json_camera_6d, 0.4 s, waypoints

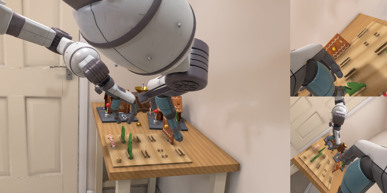R 58 59 748, 17 78 61, -35 -53 77, 119, tips 21 -14 152, 30 130 154, 6 130 155. L -91 101 1206, -6 89 45, -97 5 -23, 22, tips 21 -37 153, 30 -79 154, 6 -79 154. Base. Camera 480, 6 -97 -22
{"right": {"position": [0.058, 0.059, 0.748], "rotation": [-0.923, 0.340, -0.182, -0.347, -0.528, 0.775], "gripper": 0.119, "thumb": [0.021, -0.014, 0.152], "index": [0.030, 0.130, 0.154], "middle": [0.006, 0.130, 0.155]}, "left": {"position": [-0.091, 0.101, 1.206], "rotation": [0.231, 0.450, -0.863, -0.971, 0.052, -0.233], "gripper": 0.022, "thumb": [0.021, -0.037, 0.153], "index": [0.030, -0.079, 0.154], "middle": [0.006, -0.079, 0.154]}, "base": [0.000, 0.000, 0.000]}

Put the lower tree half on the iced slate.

{"right": {"position": [0.058, 0.059, 0.748], "rotation": [-0.923, 0.340, -0.182, -0.347, -0.529, 0.775], "gripper": 0.119, "thumb": [0.021, -0.014, 0.152], "index": [0.030, 0.130, 0.154], "middle": [0.006, 0.130, 0.155]}, "left": {"position": [-0.097, 0.142, 1.215], "rotation": [0.226, 0.442, -0.868, -0.973, 0.055, -0.225], "gripper": 0.022, "thumb": [0.021, -0.036, 0.153], "index": [0.030, -0.078, 0.154], "middle": [0.006, -0.080, 0.154]}, "base": [0.000, 0.000, 0.000]}
